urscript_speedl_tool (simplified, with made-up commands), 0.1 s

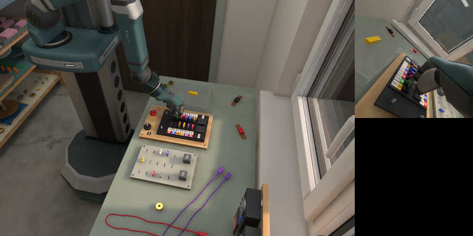R -7 782 744, 11 99 -5, 94 -12 -31, 0, tips 14 43 122, 16 56 126, 7 46 62. Base. Camera 1533, 0 73 68, 100 1 0

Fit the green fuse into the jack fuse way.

speedl(in_tool([-0.003, 0.010, -0.003, 0.00, 0.00, 0.00]), a=5)
rq_move(255)
set_thumb([-0.005, -0.050, 0.028])
set_index([-0.011, 0.049, 0.030])
set_middle([0.000, 0.000, 0.000])
set_base([0.000, 0.000, 0.00])
